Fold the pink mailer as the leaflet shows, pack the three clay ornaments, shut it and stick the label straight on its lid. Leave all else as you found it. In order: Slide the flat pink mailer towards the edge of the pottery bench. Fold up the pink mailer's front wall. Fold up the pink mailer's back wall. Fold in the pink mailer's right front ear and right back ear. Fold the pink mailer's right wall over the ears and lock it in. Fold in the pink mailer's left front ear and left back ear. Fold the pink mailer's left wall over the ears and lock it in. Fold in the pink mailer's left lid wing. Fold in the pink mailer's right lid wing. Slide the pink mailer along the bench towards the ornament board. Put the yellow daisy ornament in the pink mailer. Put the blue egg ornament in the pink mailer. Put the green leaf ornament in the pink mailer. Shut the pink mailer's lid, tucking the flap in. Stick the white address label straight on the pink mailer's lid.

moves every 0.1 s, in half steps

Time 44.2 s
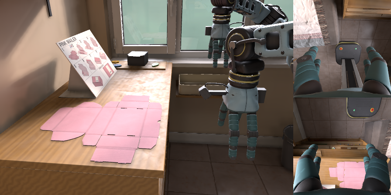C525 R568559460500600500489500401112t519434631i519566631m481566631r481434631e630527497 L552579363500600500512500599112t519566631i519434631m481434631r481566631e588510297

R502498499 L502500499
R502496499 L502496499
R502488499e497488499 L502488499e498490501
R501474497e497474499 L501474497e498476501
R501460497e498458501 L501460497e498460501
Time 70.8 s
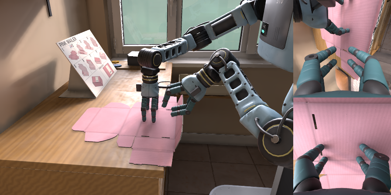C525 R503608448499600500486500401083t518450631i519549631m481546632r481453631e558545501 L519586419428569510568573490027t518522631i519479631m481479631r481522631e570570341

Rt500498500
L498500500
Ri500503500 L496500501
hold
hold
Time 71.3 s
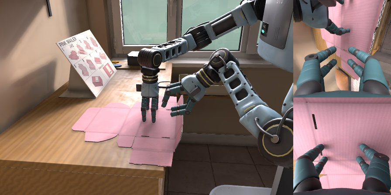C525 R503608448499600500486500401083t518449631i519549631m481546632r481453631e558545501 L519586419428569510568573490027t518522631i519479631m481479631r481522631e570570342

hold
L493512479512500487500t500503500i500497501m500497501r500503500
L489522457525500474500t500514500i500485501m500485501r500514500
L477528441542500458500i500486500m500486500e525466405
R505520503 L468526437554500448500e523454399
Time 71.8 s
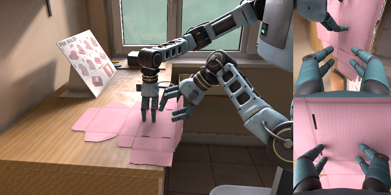C525 R503608448499600500485500401084t518449631i519549631m481546632r481453631e558545501 L517589414436575517575566497047t518532631i519469632m481469632r481531631e573568334

R507504503 L455520442561500440500e517448406
R514488499 L446514448566498435500e510448422
R537486482 L439508452568498434500i500499500m500499500e502454442
R563486460500502500500 L435502453570498434500e492466465
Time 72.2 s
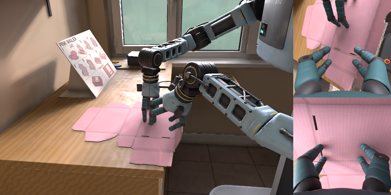C525 R504607448500600500485500401087t518448631i519551632m481550632r481449631e558546502 L510593407463582543593535514055t518536631i519464631m481464631r481535631e574561321

R584490441t500499500i500502500m500503500r500497500 L433500453570498436500
R587496436r500498500 L429498454570496436500
R565506451500502500500 L425500455570496436500
R539516473 L425502455570498434500
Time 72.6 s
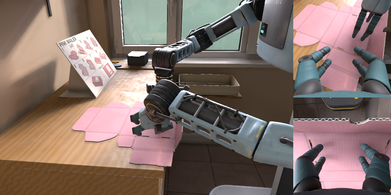C525 R516606439499600500484500401089t518447631i519553632m481553632r481447631e560548502 L500594400489570571598494521056t518536631i519464631m481464631r481536631e571559321

R516520490 L423502455570498436500
R508522498500500500500 L425504455567498439500
R506516499501500514500 L427508456553498452500
R508514500505500532500 L432510459536498466500
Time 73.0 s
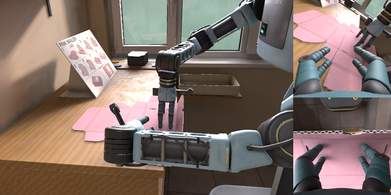C525 R518608437498600500484500401090t518447631i519553631m481553632r481447631e561549502 L488594392508541591589457512056t518536631i519464631m481464631r481536631e559559333

R510516500508500549500m500500499 L451508472519500482500
R513516501511500561500i500501499
R512516499511500563500 L491504496
R510516500510500557500 L499504504500500498500
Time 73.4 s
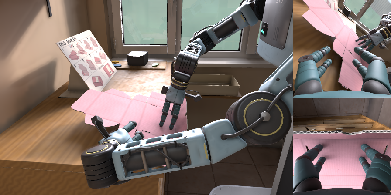C525 R519608437469595505484499401090t518446631i519553630m481553631r481447631e564551505 L482594389510532594586449508056t518536631i519464631m481464631r481536631e549554340

R506514501506500540500 L505506532504504499500
Rt501501500i500501501 L511508561508510498500
Rm500501500r500501500 L516510586510512498500
Rt501502500 L520510602510512498500
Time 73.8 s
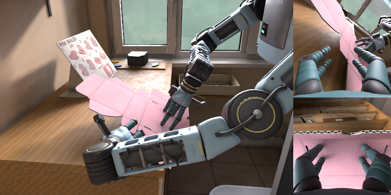C525 R520608437453588506484499401090t519446631i519553631m481553631r481446631e566553507 L484596396514529595585448503056t518536631i519464631m481464631r481536631e548555345

L521510608
Rm500501501 L522508604504506501500
R496512501501500496500i500501501r500501500 L526500572502510510500
R494512501502500489500t500501501 L528492537502518518500
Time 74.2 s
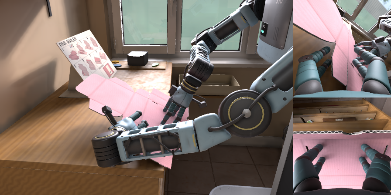C525 R520608437453588506484498401090t519447631i519553631m481553631r481447631e566553507 L487597411518526595586449498056t518536631i519464631m481464631r481536631e549558351

R492512502500500480500 L523498511503520524500
R490512502499500467500 L512510499507516525500
R491514504497500458500 L503524497510510527500
R489514504496500452500 L498530498512508526500
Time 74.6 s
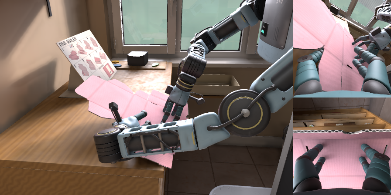C525 R520608437466594504484499401090t519447631i519553632m481553631r481447631e565552506 L490597413523526594591460489059t518536631i519461631m481464631r481536631e548558352

R489514504496502452500t499502500 L498530500509504525500
R489514504494502452500m500499500 L498524500502502520500i500505500
R491516504495502458500t500500499i500499499r500500501e480490474 L502518500494504520500i500507500
R493518504496502464500t500499500 L507510496489508523500i500509500
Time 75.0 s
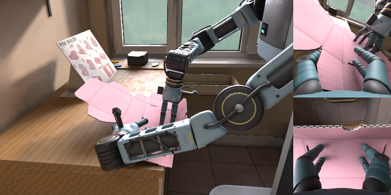C525 R519607437488599501484499401089t518448631i519554632m481553630r481446630e562550503 L489602412522526594595471486062t518536631i519458631m481464631r481536631e547556355

R495520503497502474500m500500501r500501502 L515506495495510534500i500511500
R497520505499502484500t500499500 L525504493503510544500i500512500
Rr500502502 L529504492505506550500i500513500
Rm500501501r500503502 L531502493502502549500i500515500
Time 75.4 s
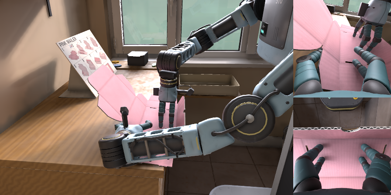C525 R518608437498600500484500401089t518447631i519553631m481553631r481446631e560549501 L492603411520532593598490482061t518536631i519459631m481464631r481536631e552561350

L523502495502500536500i500515499
Li500514499
Li500514499
hold
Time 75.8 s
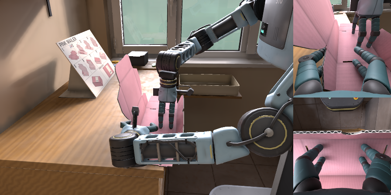C525 R518608437498600501484500401089t518447631i519553631m481553631r481447631e560549501 L494604411515534593598505482057t518536631i519463632m481464631r481536631e558564346

Ri500500501 L504498499i500512498
Rm500500501
hold
hold
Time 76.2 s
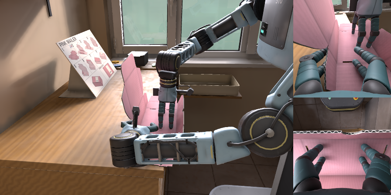C525 R518608437499600500484500401090t518447631i519553631m481553631r481447632e560549501 L494603411515534593598505482054t518536631i519466631m481464631r481536631e558565346

Rr500502500 Li500508498
hold
L508502498e506500489
L518504498i500507499
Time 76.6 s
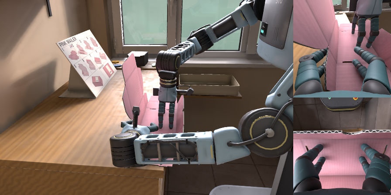C525 R518608437499600500484500401090t518447631i519553631m481553632r481447631e560549501 L494603411515534593598505482054t518536631i519466631m481464631r481536631e558565345

L522508499
Rm500499500 L518512500i500507499
R500506502 L512518499
R498490502 L508522500
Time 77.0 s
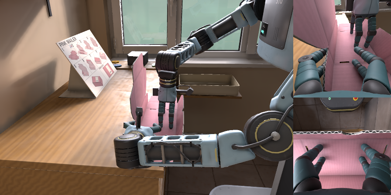C525 R518608437499600500484500401090t518447631i519553631m481553632r481447631e560549501 L497604411515534593598506482056t518536631i519464631m481464631r481534631e560565343

R497482513 L506524501r500503500
R494476530
R495476544r500499500 Li500507500r500504501
R495480554 L506522499497500503500
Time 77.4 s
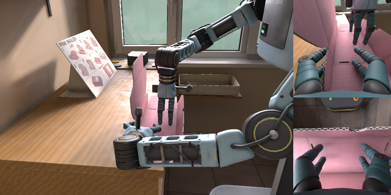C525 R518605440499600500484500401090t518447631i519553632m481553632r481448631e561548504 L497604411516533593598504482055t518536631i519465631m481464631r481534630e560565344

R494482557 Lr500505501
R494484557
R494484559495510497500 Lr500506502
R497486562488526492500
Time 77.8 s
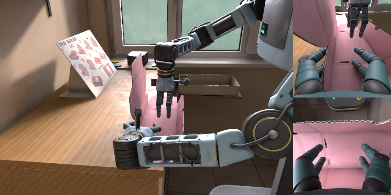C525 R517602449499600499483499401090t518447631i519553632m481553632r481447631e563546511 L497604411516533593598503482056t518536631i519464631m481464631r481534630e559565344

R497488564479548488500 Lr500507502
R500488567472564484500
R500490567467574480500 Lr500508501
R502492569465580479500
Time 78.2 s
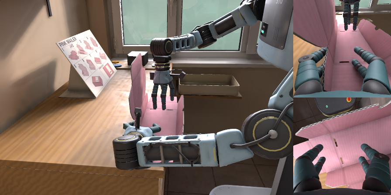C525 R517600459505599486455489411090t518447631i519553632m481553632r481447631e570547519 L496604411516533593598503482056t518536631i519464631m481464631r481534631e559565344

R504494567463582479500 Li500507500r500509501
R508496566463582479500
R510500565463582479500e576492557
R514504565463582479500 Lr500510501
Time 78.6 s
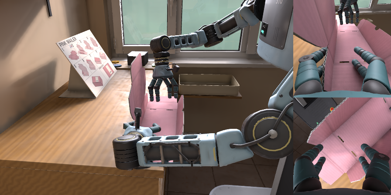C525 R518600469504593464421481442090t518447631i519553632m481553632r481447631e581547528 L496604411516533593598503482056t518536631i519464631m481464631r481534631e559565344

R516510564463582479500
R519512559463580479500
R520516557463580479500 Li500506499r500511501
R522518555463580479500
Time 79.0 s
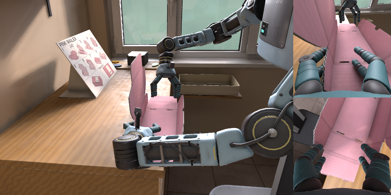C525 R521601478494584446402484485090t518447631i519553632m481553632r481447631e594545536 L496604411516533593598503482056t518536631i519464631m481464631r481534631e559565344

R523522552463582479500 Lr500512501
R525522550465582479500
R521518541472566483500
R514512526481544488500 Lr500513501
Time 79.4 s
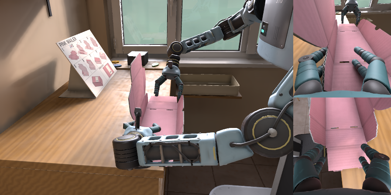C525 R524604485478574437404496529090t518447631i519553632m481553632r481447631e606541541 L496604411516533593598503482056t518536631i519464631m481464631r481534631e559565344

hold
hold
Lr500514501
Rm500500499
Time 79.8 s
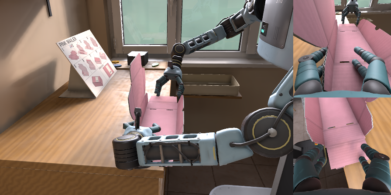C525 R524605487474572436408500538090t518447631i519553632m481553631r481447631e608540542 L496604411516533593598503482056t518536631i519464631m481464631r481535631e559565344

Lr500514501
hold
Lr500515501
R500502498
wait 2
R500502498 Li500506500r500516500
Rt500497500i500503499m500503500r500496499
Rt500485498i500515497m500515498r500485497
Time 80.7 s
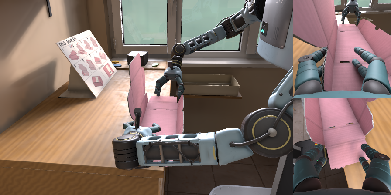C525 R525605487474572436408500538092t518445631i519554631m481553631r481446631e608540542 L496604411516533593598503482056t518536631i519464631m481464631r481535631e559565344

Rt500471491i500530490m500528492r500470490
Rt500465484i500534485m500537484r500464484 Lr500517500
Rt500475485i500529483m500530483r500471483 Li500506499
Rt500485489r500483488
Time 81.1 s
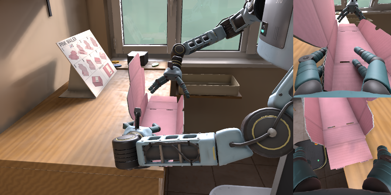C525 R524605487474572436408500538112t518410616i519589617m481589617r481411617e608540542 L496604411516533593598503482056t518536631i519464631m481464631r481535631e559565344

Ri500509493
hold
Lr500518499
R496504482500498500500
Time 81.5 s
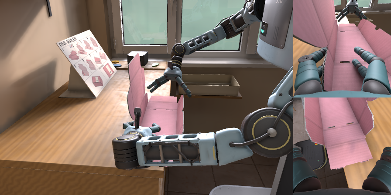C525 R524605487474572436408500538112t518405613i519594613m481591615r481406613e608540542 L496604411516533593598503482056t518536631i519464631m481464631r481535631e559565344

R489512457
R484514442
R478510445 Lr500518500
R472506463500498502500
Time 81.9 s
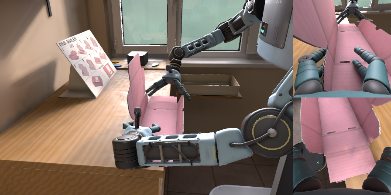C525 R522607479475572436407500537112t518405613i519595613m481591615r481406613e605544539 L496604411516533593598503482056t518536631i519464631m481464631r481535631e559565344

R464502483500496502500
R462500494500488500500
R466500493502478500500 Lr500519500
R474500485502470500500
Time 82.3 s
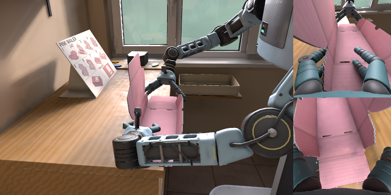C525 R517607478479572434405500530112t518404612i519595613m481591615r481406613e600548536 L496604411516533593598503482056t518536631i519464631m481464631r481535631e559565344

R482500475500464500500t500502501
R491500475500470500500
hold
Li500505500
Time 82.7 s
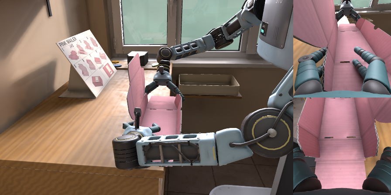C525 R515607475490572431401501516112t518409616i519595613m481591615r481406613e593551532 L496604411516533593598503482056t518536631i519464631m481464631r481536631e559565344

Lr500519500
Rt500496496
Rt501495496
Rt501496497i500499501m500501499r500501501 Lr500520500
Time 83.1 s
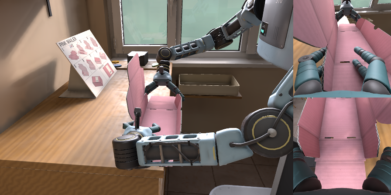C525 R515607475490572431401501515112t519406613i519595613m481591615r481406613e593551532 L496604411516533593598503482056t518536631i519464631m481464631r481536631e559565344

R499500496504500501500t501500500i500486509m500487509r500513509
R500502492512500499500t500501501 Li500506500
R500500492518500498500i500487508m500487508r500513508
R502498489522500497500i500488507m500491505r500511506
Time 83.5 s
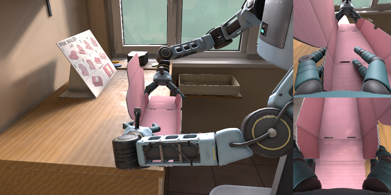C525 R515607474490576436401500515112t519405612i519582621m481579624r481419622e592550532 L496604411516533593598503482057t518536631i519463631m481464631r481536631e559565344

R502494489522500497500i500503499m500491505r500510506
R501492487524500497500m500486507r500513508e482486504
R501490485524502497500r500512507 Lr500520500
R499490486524502497500i500503498m500489504r500498499 Li500507499
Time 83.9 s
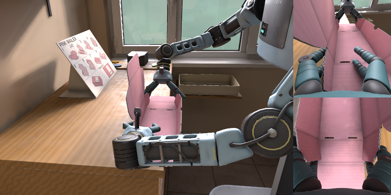C525 R516606473492583445401500515112t519405612i519585620m481568629r481429628e590548532 L496604411516533593598503482056t518536631i519463631m481464631r481536631e559565344

R499492488520502496500t500502502i500500499m500502500r500501501
R502492489516500497500t500505505i500494504m500497502r500508503
R502490491t500507506i500492504m500497501r500511504
R502490491508500500500i500493504m500494502r500510504
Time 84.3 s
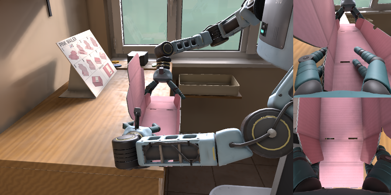C525 R516605472493587452401500515112t519409616i519581622m481565631r481435631e588547532 L496604411516533593598503482056t518536631i519464631m481464631r481536631e559565344

R501492494508500500500i500494503m500494502r500507503
R501492496508500500500t500504503i500494503m500493503r500506503 Lr500521499
R501490496510500498500t500504502r500505502
R501490496510500498500t500504502i500495502m500495502r500505501
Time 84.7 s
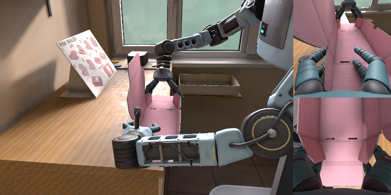C525 R516604472493589456401500515112t519414619i519576625m481559633r481441633e587547532 L496604411516533593598503482055t518536631i519465631m481464631r481536631e559565344

R501492494510502498500t500503502i500494503m500495502r500506502
R498494492510502498500t500504502i500492503m500493501r500508502 Li500505499
R498496490510500498500t500505503i500492504m500492501r500509502
R498496490510500498500i500493503m500490501r500508501
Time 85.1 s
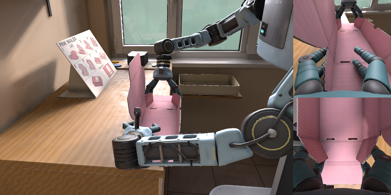C525 R516603471494592460401500515112t519418621i519570627m481552635r481448635e585547531 L496604411516533593598503482055t518536631i519465631m481464631r481536631e559565344

R499498486512500499500t500508504i500489505m500487500r500511500 Li500505500
R498498482512500499500t500509504i500488505m500487499r500511499 Li500504500
R497496476514500499500t500512506i500483506m500486498r500514498
R495496468514500497500t500511505i500483505m500488498r500512498
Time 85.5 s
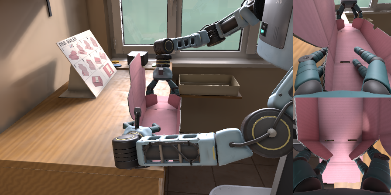C525 R515602469494594466401500516112t518427626i519560632m481537634r481461634e583547530 L496604411516533593598503482055t518536631i519465631m481464631r481536631e559565344

R496498460514500497500t500511505i500482505m500489498r500512498
R496498452514498497500t500518507i500478503m500487496r500514496
R494500442512498497500t501529506i500467498m500479493r500522493
R493502430t501528504i500466496m500481493r500519493 Li500502500
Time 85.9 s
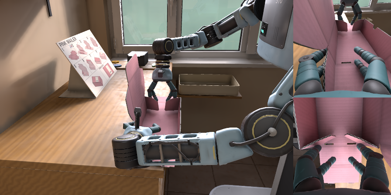C525 R515602464496596473401500516071t517449633i519536634m481520629r481480630e578548526 L496604410516534593598503481055t518536631i519465631m481464631r481541631e559565344

R491502439506498499500t502523501i500474494r500514495
R496500462t501521496i500478491 L509522502499498506500r500514500
R499500484t501517495i500487494m500499500r500501500 L511522502r500513500
Rt500510497i500500499m500508503r500492503 Lr500512500
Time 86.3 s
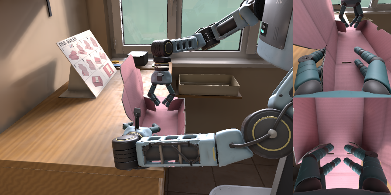C525 R514602457496597475401500515021t519475630i519512626m481512626r481488626e574549521 L496604410516534593598502482057t518536631i519463631m481464631r481541631e559565344

Rt500496500i500516504m500518505r500482504 Lr500511500
Rt500489502i500522505m500521504r500479504 Lr500510500
R500500500 Lr500509501
Ri500510501 Li500506500r500508501
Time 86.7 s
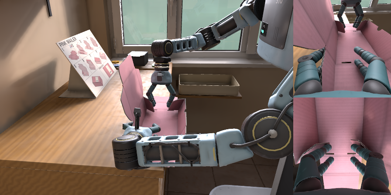C525 R514602457496597475401500515047t518467631i519530631m481531630r481469631e574549521 L496604410516534593598502482058t518536631i519462631m481464631r481541631e559565344

Rt500497500i500505500 Lr500507501
R498500502t500497500i500504500m500503500r500497500 L509522504i500507500r500506501
Ri500505500m500503500r500497500 Lr500506501
Rt500497500m500503500r500497500 Li500508499r500505501
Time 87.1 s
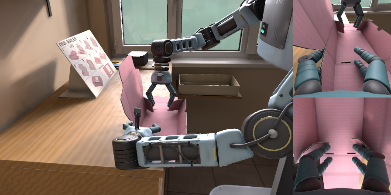C525 R514602457496597475401500515052t518464631i519533631m481534630r481465631e574549521 L496604410516534593598502482058t518536631i519462631m481464631r481540631e559565344

Rm500503500r500497500 Li500509499r500504501
Ri500504500 Lr500503501
Li500509499r500502501
Li500509499
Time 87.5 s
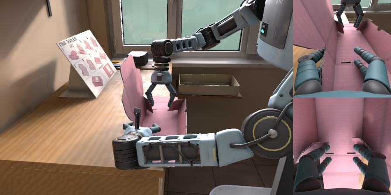C525 R514602458496597475401500515055t518463631i519535631m481537630r481463631e574549521 L496604410516534593598502482057t518536631i519462631m481464631r481540631e559565344

Rt500498500m500501500r500499500 Lr500501501
Li500510499r500500501
R500500502 Lr500499501
R505496523488500503500t500498500i500503500m500502500r500498500
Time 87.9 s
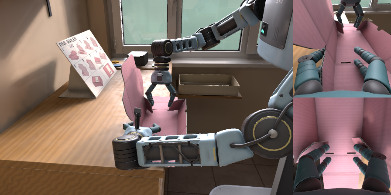C525 R514602458496597475401500515057t518462631i519536631m481537630r481463631e574549521 L497604410516534593598502482057t518536631i519463631m481464631r481540631e559565344

R509492553474500503500t500496500i500505500m500504500r500496500 Li500510499r500498501
R513488579462500506500t500495500i500507500m500505500r500495500 Li500510499r500497501
R514484593457500507500m500505500r500495500
R510486576464500506500i500505500 Lr500496501
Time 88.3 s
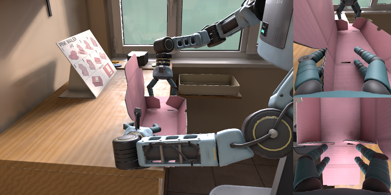C525 R516600468494590457401500515067t518458631i519541631m481542630r481458631e583548529 L497604410516534593598502482056t518536631i519464631m481464631r481539631e559565344

Li500509499
Lr500495502
hold
Lr500494502
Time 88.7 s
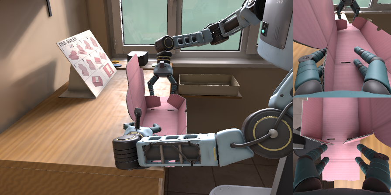C525 R516599472493587451401500515069t518457631i519543631m481543630r481457631e588546533 L497604410517534593598502482055t518536631i519465631m481464631r481539631e559565344

hold
R500500502498500502500t500504500i500495500m500495500r500504500 Li500508499r500493501
R514492517494480520500t500513500i500487500m500487500r500513500
R535482538487454544500
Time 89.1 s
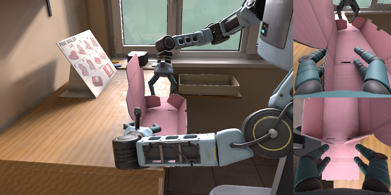C525 R517598473491586450401496511055t518465631i519537631m481536631r481463631e589546534 L497604410517534593598502481055t518536631i519465631m481464631r481539632e559565344

R553478556484432567500t500507500i500492500m500493500r500508500 Lr500492500
R563480564483422583500t500506499i500490499m500490499r500509499e609432561 Lr500491500
R566490568486422589500t500502500i500498500m500498500r500502500 Li500507499
R564500568491426590500t500507499i500490499m500490499r500510499
